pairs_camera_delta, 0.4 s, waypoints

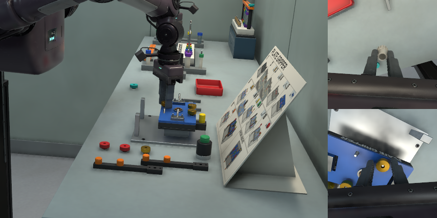R 5 -20 1465, -6 94 32, -42 -32 85, 33. L 14 -220 1749, -7 95 31, -48 25 -84, 17. Base. Camera 525, 6 -95 -32

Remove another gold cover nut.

R: position x=-1 y=+0 z=+0 rotation rx=-3.2 ry=+48.0 rz=+16.1 | L: position x=+0 y=+0 z=+0 grip=-17 | base forward=+1 left=+0 turn_left=+0.0
